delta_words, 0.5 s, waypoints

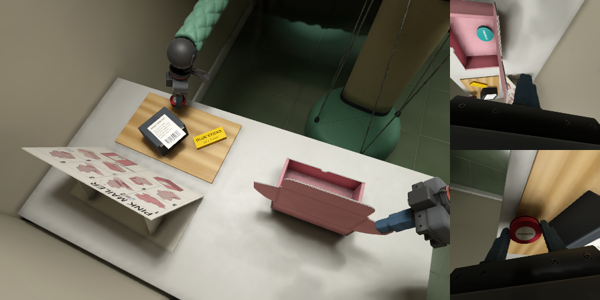R -244 813 627, -27 96 -7, 12 -4 -99, 55. L 260 590 117, -60 80 -10, -36 -37 -85, 0. Base. Camera 1671, -8 89 45, 100 9 0

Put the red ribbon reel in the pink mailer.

R right 160 up 30 near 100 ccw 27 tipleft 1 close 3 L down 1 near 1 open 1 B500500500
